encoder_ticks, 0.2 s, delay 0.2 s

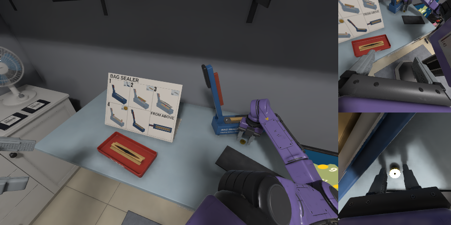R joints -51 40 -109 103 16 130 -6, 171 -665 862, 0 0 -100, -97 -24 0, 40. L joints 116 48 82 98 129 83 -81, 449 47 1167, -22 -75 -62, -97 26 3, 94. Torso joints 723. Base. Camera 110 -60 1452, 54 -53 -65, -71 -71 0
1467,2503,805,3221,2231,3523,1980,40,3368,2593,2986,3168,3512,2992,1121,94,723,0,0,2048

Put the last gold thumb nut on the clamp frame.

1470,2502,801,3221,2230,3521,1982,16,3368,2593,2985,3168,3512,2992,1121,94,723,0,0,2048
